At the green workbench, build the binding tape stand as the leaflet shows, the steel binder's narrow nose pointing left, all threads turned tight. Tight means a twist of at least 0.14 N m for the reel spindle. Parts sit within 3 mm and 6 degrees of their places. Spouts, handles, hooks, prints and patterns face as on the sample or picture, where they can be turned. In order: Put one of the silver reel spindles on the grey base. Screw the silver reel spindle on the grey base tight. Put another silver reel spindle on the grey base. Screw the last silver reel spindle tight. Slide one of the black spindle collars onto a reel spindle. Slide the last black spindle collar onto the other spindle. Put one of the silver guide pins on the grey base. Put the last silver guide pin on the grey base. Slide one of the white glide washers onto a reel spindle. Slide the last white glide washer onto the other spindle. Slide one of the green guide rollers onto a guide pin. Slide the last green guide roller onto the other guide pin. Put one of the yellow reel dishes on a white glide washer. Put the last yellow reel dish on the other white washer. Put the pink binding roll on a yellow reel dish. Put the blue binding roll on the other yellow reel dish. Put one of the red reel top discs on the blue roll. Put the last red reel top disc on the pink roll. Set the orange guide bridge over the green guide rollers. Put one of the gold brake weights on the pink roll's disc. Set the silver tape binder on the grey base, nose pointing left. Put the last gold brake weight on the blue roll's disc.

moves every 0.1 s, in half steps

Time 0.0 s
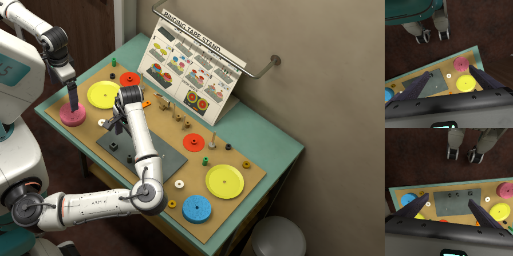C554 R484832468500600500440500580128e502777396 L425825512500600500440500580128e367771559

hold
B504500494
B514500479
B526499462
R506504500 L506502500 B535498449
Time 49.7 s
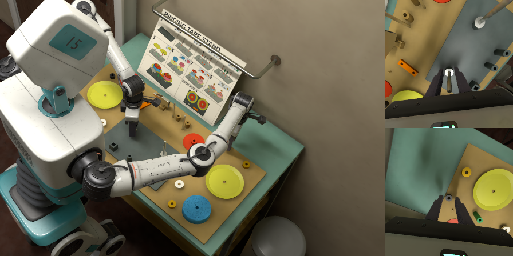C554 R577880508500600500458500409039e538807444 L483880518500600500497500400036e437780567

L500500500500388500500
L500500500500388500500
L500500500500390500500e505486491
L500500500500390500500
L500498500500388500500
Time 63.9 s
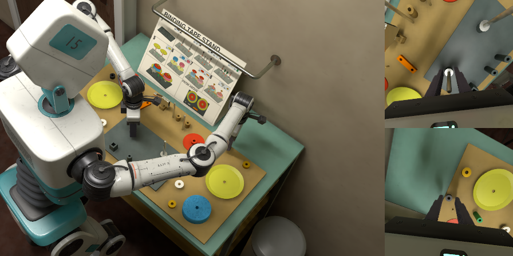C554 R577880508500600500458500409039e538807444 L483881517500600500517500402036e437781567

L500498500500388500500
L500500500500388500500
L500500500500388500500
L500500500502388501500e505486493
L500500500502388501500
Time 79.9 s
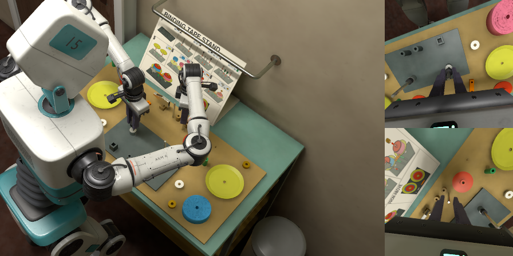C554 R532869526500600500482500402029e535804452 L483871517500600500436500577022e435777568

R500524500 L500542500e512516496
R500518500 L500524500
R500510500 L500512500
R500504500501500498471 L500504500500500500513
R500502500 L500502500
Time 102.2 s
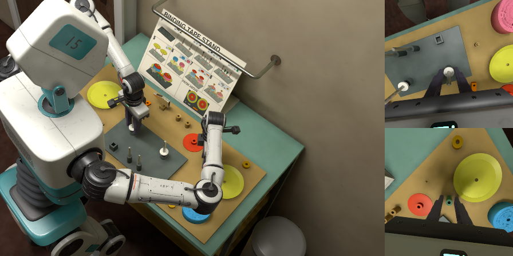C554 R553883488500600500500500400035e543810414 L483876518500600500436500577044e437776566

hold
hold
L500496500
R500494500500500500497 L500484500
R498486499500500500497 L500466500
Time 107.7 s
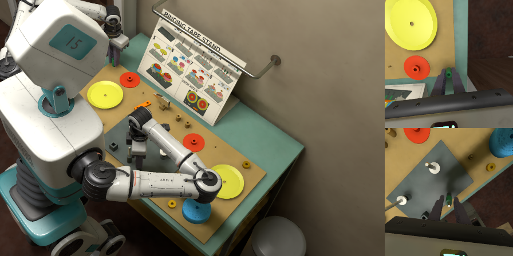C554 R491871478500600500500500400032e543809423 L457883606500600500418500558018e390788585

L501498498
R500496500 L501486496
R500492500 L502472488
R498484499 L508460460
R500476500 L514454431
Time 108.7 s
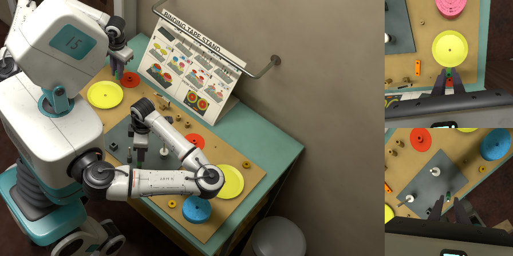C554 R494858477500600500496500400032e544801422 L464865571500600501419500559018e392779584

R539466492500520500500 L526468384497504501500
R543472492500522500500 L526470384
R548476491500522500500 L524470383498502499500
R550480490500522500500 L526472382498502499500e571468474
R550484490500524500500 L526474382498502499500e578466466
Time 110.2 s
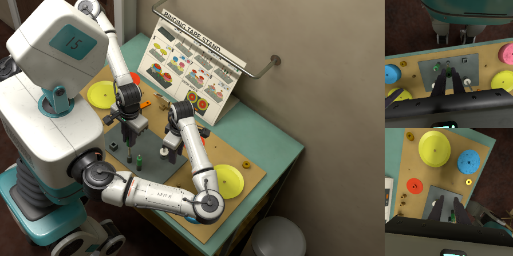C554 R523850471500600500450500413032e543797400 L482853486500600500423500564017e446761548

R502504501 L502512494
L501504498
hold
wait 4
L500508500
L502516501
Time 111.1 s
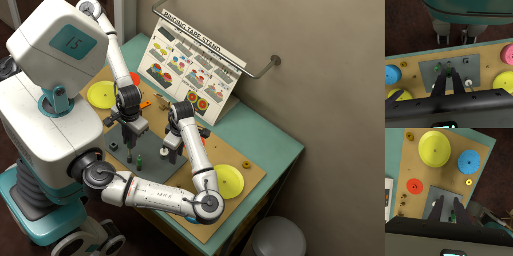C554 R523850471500600500450500413032e543797400 L482855485500600500423500564017e447762547

L500518500
L500516500
hold
hold
hold
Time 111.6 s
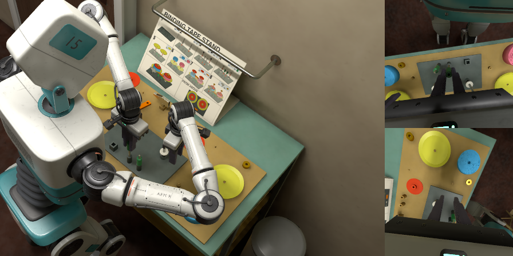C554 R523850471500600500450500413032e543797400 L482858485500600500423500564017e448764547

L499512502
L499526502
L500542500
L500552500
L500546500
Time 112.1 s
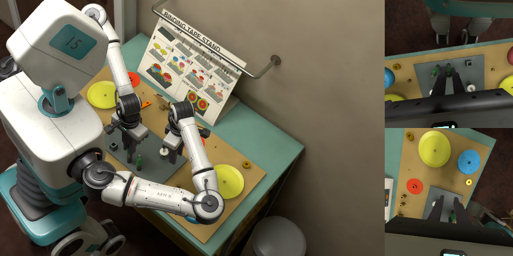C554 R523850471500600500450500413032e543797400 L482866485500600500423500564017e451768547

L500530500
L500516500
L500508500500502500514
hold
hold
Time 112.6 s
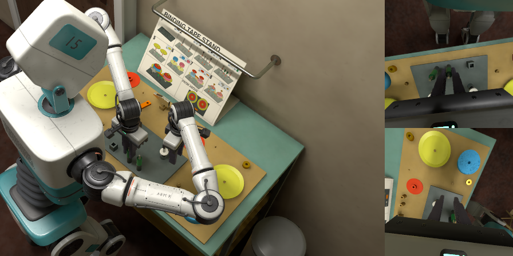C554 R523850471500600500450500413032e543797400 L482871485500600500424500564017e452771546

hold
hold
hold
L500496500
L500484500
L500468500
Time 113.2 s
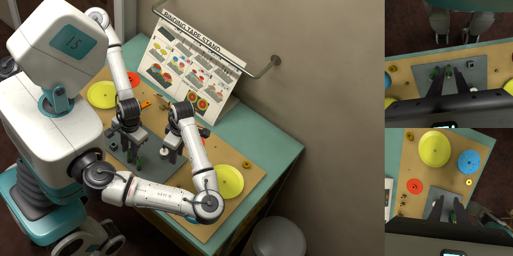C554 R523850471500600500450500413032e543797400 L482869485500600500424500565031e452770546

L500440500
L500420500e476456502
L500424500
L500440500
L500466500
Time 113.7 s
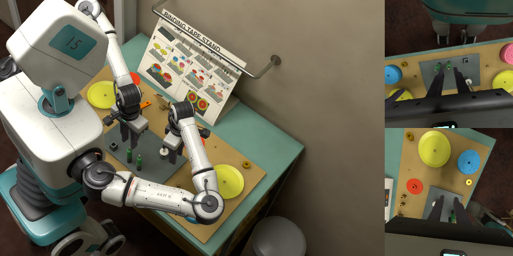C554 R523850471500600500450500413032e543798400 L482852485500600500424500565031e446761548

hold
hold
hold
L500500500
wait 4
B497500504
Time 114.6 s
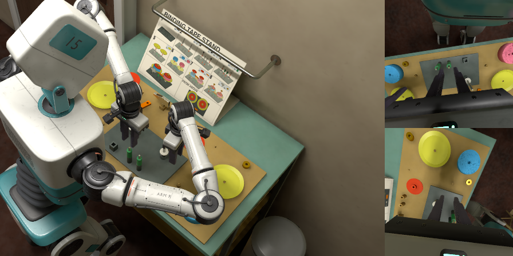C554 R523850471500600500450500413032e543797400 L482850485500600500424500564031e446761548

B487500517
B473499534
R496498501501500498500 B461498550
L496498499503498499500 B453498559
B450497563
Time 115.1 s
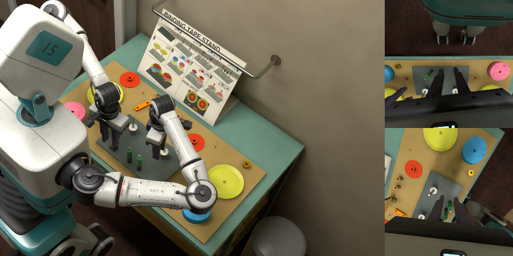C554 R505850476500600500465500406032e538798408 L463850483500600500414500550031e421761539

L500500500500500500500 B452497561
R500500500 B458498553
B469499540
R502500501 B483499523
hold
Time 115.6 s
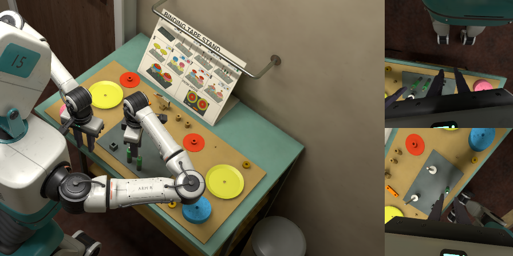C554 R488850476501600500480500402032e530797415 L446850477500600500407500537031e392761525

R504502499 L504502501
hold
hold
hold
hold
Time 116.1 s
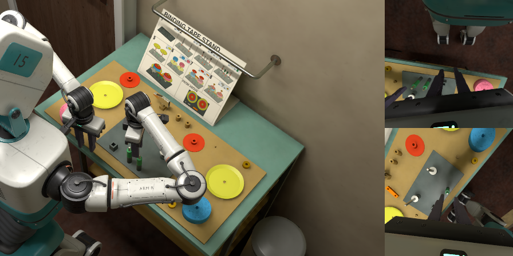C554 R489850476500600500479500402032e530797415 L446850477500600500407500537031e393761525

L500502506500492500500
L499504515500480500540
L498506529500464500540
L496510541500450500540
L495512551500438500540
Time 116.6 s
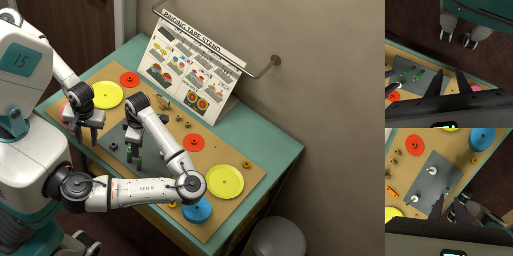C554 R489850476500600500479500402032e530797415 L446852484500600500400500506049e390760527

L495514556500430500540
L495514556501428498532e473490510
L495514557501428498500e474488508
L495514556500428500500e478492507
L495516556498428499500e480496508
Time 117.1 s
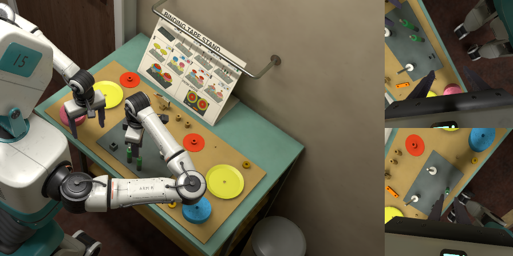C554 R489850476500600500479500402032e530797415 L445856500500600499419500442091e383758530

L495516557500428500500e481496506
L495514557500428500500e483496505
L495514556500428500500
L497514556500428500500
L495516557500428500500
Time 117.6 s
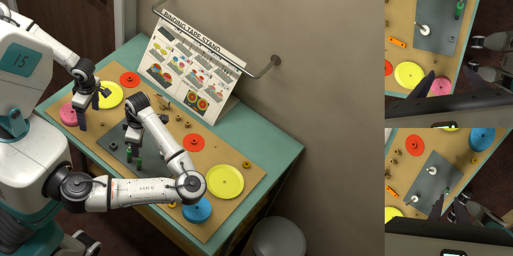C554 R489850476500600500479500402032e530797415 L444860515501600499475499403091e379758532

L495516557500428500500
L495516556500428500500
R499500502 L495516556500430500500
R495496513500502500500 L495516556498430499500e489516513
R490494528500506500540 L495516557498428499500e484528522
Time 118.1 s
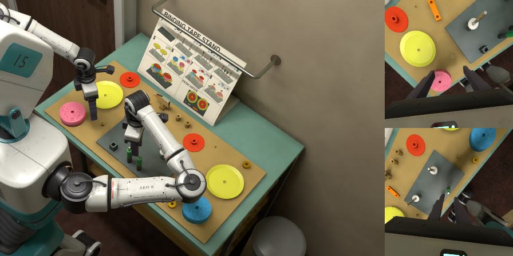C554 R489850478500600500478500402032e530797416 L442865531501600498542498409091e376760534

R482496557500512500540 L494516559500428500500e483538526
R473500584502518501540 L495516556499428502500e486534521
R467504601502522501540 L495516556499428502500e490534518
R464508610501524503540 L495516557500428500500e493528514
R462512614502524501540 L497518558500428500500e493528513
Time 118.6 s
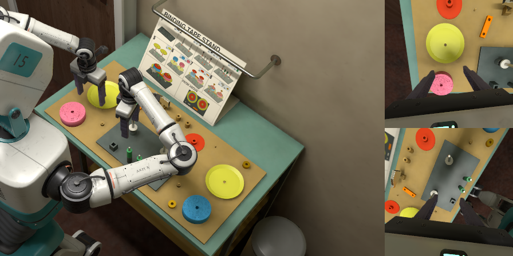C554 R481851503499600500460500408081e524797439 L441869547502600498590498456091e372770540

R462518614502524501521 L497518558500428500500e496530511
R462524614504524501500 L495518556497428501500e495528509
R463530612504524501500 L495516556497428501500e497532509
R466538609504522501500 L495518556499428502500e501534509
R467548607504522501500 L495520556499430502500e505526504
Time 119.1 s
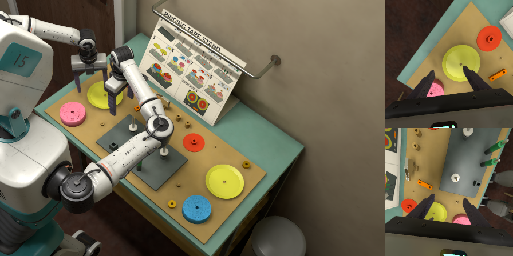C554 R471859533498600501441499419091e506799463 L440874562502600497597499524091e372779542

R468562597502520501500 L495520556500432500500
R473574584502518501500 L497520552500434500500e507532505
R481576559504512499500 L497518545499444502500
R491570537504508499500 L496516537499454502500
R498552518 L498512523500470500500
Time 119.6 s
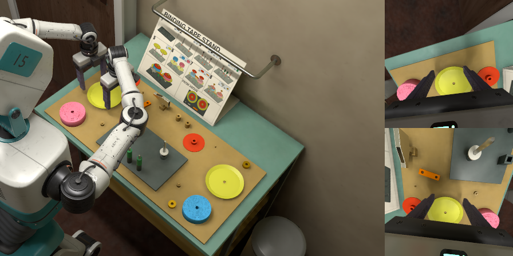C554 R465877550497600502432499427091e486806476 L439879574502600497572500570091e375786543

R500534506 L500510513500484500500
R499516502 L501508504500492500500
hold
L500500500
hold
hold
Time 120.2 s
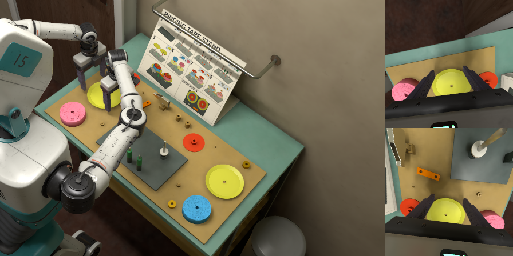C554 R465880550498600503432500427091e485808476 L439880575502600497568500573091e375787543

hold
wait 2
R499516504 L497514501
R497528503 L497528503
R497530503 L497530503
R500522500 L500522500
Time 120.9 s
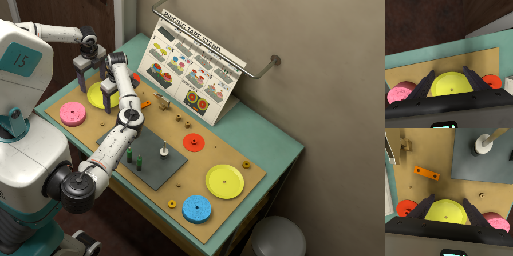C554 R465885551497600502432500427091e483810476 L438885576502600497568501573091e376790543

R500512500
L500504500
R500500500
R500500500500500500471 L500500500500500500470
hold
hold
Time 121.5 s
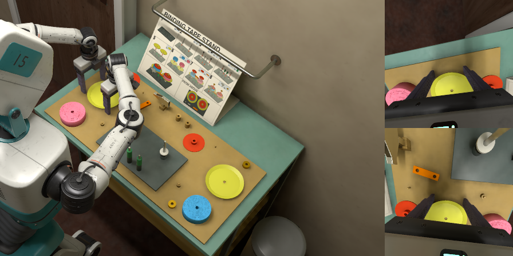C554 R465886551497600503432500427083e483811476 L439886576502600497568500573085e376791543

hold
hold
hold
R495496502 L505498491
R495486502 L505488491
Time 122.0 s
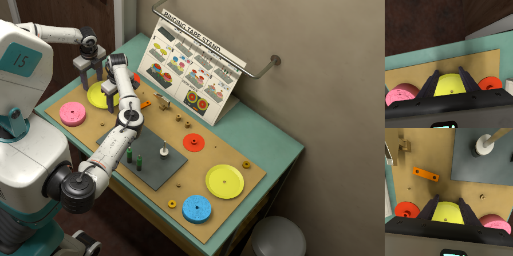C554 R466886550498600502432500427063e483811476 L438886576502600498568500573062e376791543

R496470505 L507472492
R500448500 L508448488
R503430492 L514432479
R510424482501498503500 L521426469
R518426472 L527428459498500499500
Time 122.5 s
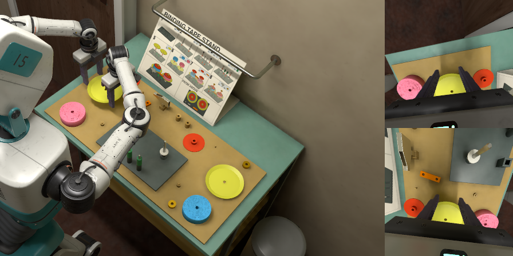C554 R467875549498600502432500427063e489804474 L439874575502600498568500574062e374782543

R525434464501498503500 L535434449498498499500
R530440457501498503500 L539442442499498497500
R534448451501496503500 L541450436497498497500
R536454447501496503500 L545456433496498499500
R539462444499496502500 L546462429498498499500
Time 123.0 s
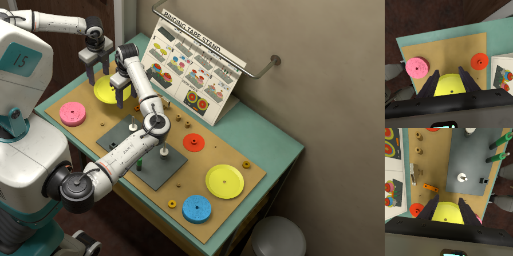C554 R477858535498600502434500425063e505798464 L448858560502600499565500576062e378773539

R539466442499496502500 L549466426499496497500
R540472440501496503500 L550474424
R542478441501496503500 L550478424496498499500
R543486439501496503500 L550486422496496499500
R543492439501494503500 L550492422
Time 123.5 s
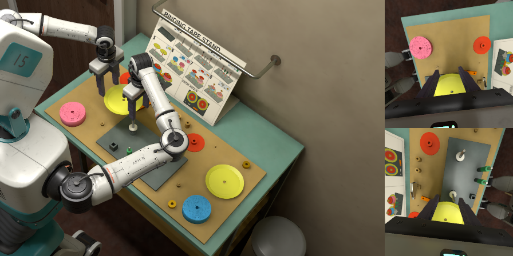C554 R490852518498600502437500422062e519797448 L460852542501600499562500578062e386768533

R539500442 L548500428497498497500
R534506451499496502500 L543506437497498497500
R521512469 L530512456
R507514486 L518514472499500497500
R499510497 L510510484
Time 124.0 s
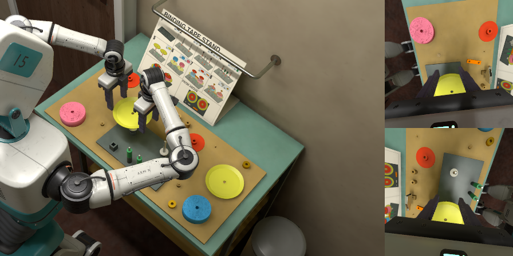C554 R498854506498600501439500420062e525799436 L468854530502600499560500580062e394768528

hold
hold
R494498504
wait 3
R494506504 L506508494
R495516502 L507518492
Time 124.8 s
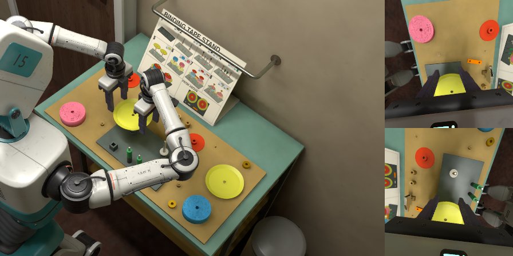C554 R498855506498600501439500420062e525799435 L468855529502600499560500580062e394768528

R495528502 L507528492
R494538504 L505538493
R494552504 L505552493
R494562504 L505562493
R494556504 L505558493e513524500
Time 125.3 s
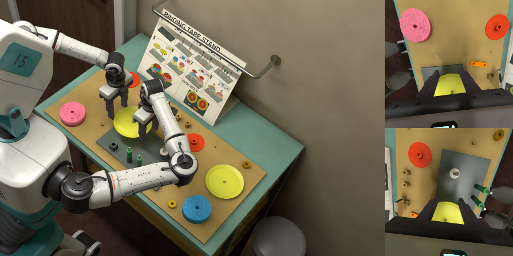C554 R498869506498600501439499420062e525804434 L468868529502600499560500580062e396774529

R494544504 L506544494
R494526504 L506524494
R494510504502500501522 L505512493499500497523
hold
R494500504 L505500493
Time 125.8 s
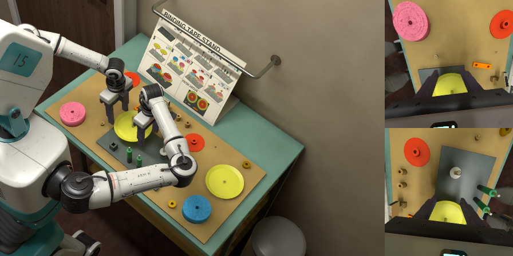C554 R498873506498600502439500420083e524807434 L469873528503600498560500580079e397777529

hold
R500498500 L501498498
R500484500 L500484500
R500464500 L499464502
R498436499 L500436500
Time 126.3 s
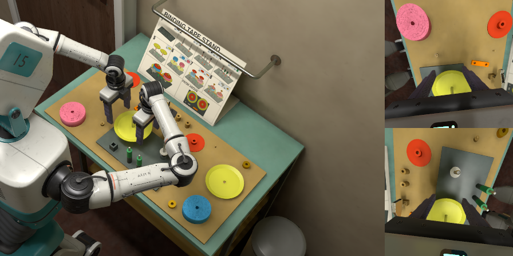C554 R498870506497600502439500420084e525806434 L469870528503600498560499580085e396775529

R500414500 L500414500
R500414500 L500416500
R500432500 L498432499
R500460500 L500460500
R500484500 L500484500
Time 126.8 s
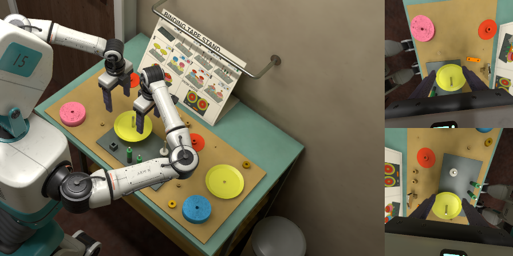C554 R498851506498600502439500421084e525798436 L469851528503600498560500580085e393766527

hold
hold
R500500500
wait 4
B500500497
B498500490
B494500479
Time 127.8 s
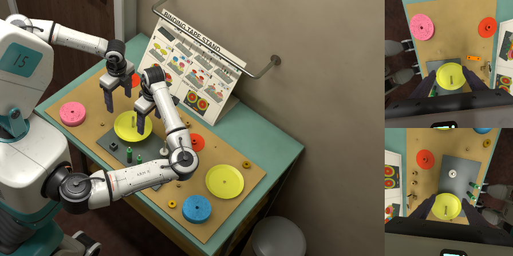C554 R499851504498600502438500422084e525798434 L470851526503600498562500579085e395766527

L501498498 B490500468
R501498496 B487500458
L503498499 B485501449
R501500498 B483501441
L501500498 B481501434
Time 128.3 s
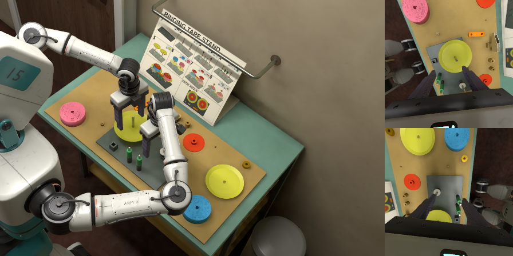C554 R507850477498600502424500435084e520798406 L483850504502600497575500566085e407766520

B479501429
B478502425
L500500500500502500500 B477502422
B477502421
R501500498 L499500497500500500500 B477502423
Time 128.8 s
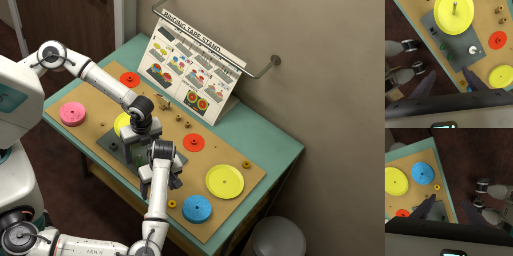C554 R509850437499600503410500457084e501798362 L493850470501600497590500543085e426766503

L498500499 B478501426
L499500502 B480501429
R499500502 B482501435
B483501442
L499500502 B485501450
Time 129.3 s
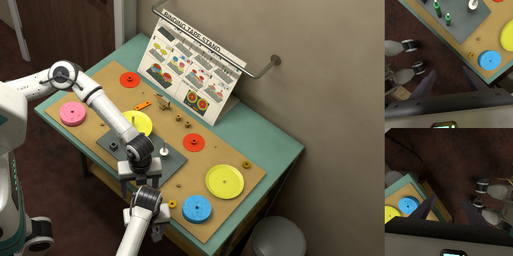C554 R499850397499600503401500483084e473798329 L493850432501600497599500517085e437766484

R499500502500500500500 B488501459
B491500469
L501500503 B494500480
L501500503 B498500491
R501500503 B505500499
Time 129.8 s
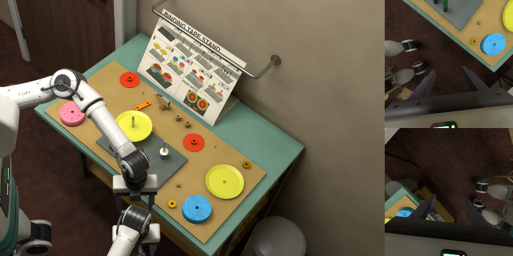C554 R494850385500600504400500492084e460798318 L491850421501600497600500508085e440766476

L501502503 B516500503
B529500504
B540500504
B550500505
B557500507
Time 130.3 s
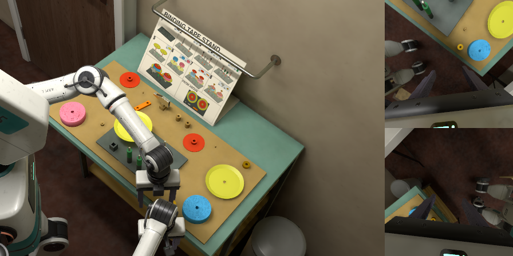C554 R511850390500600503400500490084e478798322 L508850426501600497600500510085e456766481

B562501507
B563501507
B562500507
B557500507
B550500506
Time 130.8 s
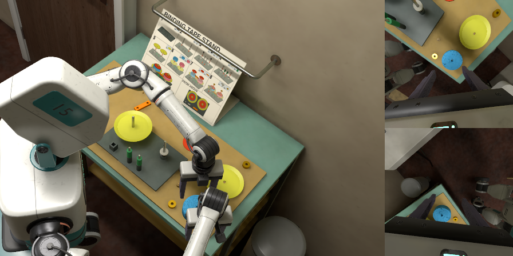C554 R548851402499600503401500487084e514798332 L543851438500600497599500513085e487766490

B541500504
B531500503
R498498499 B518501502
hold
hold
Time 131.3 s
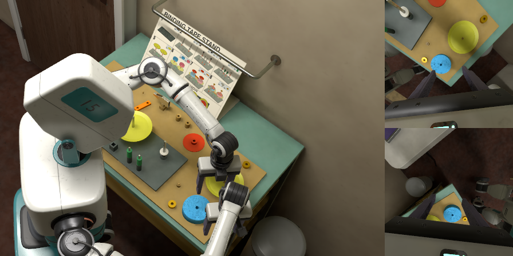C554 R559850406499600503401500486084e529798337 L554851442500600497599500514085e500766494

hold
hold
hold
hold
hold
R504502512 L503506510
